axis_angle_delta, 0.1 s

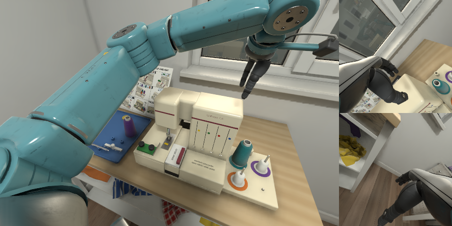R 341 -361 678, 0 0 -100, 100 0 0, 96, tips 15 -12 123, 21 106 124, 4 106 125. L 574 152 1147, -4 8 -100, -95 -32 1, 59, tips 15 -10 124, 24 -84 125, 6 -84 125. Base. Head 43 37. Camera 147 59 1341, 59 54 -60, 68 -74 0

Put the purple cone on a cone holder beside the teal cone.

right position: 0.0 0.0 0.0; rotation: -0.93 0.32 -0.19 0.1
left position: -1.6 5.5 0.3; rotation: -0.83 0.09 0.55 0.8; gripper: 5.9; thumb: 0.0 0.0 0.0; index: 0.0 -0.1 0.0; middle: 0.0 0.0 0.0
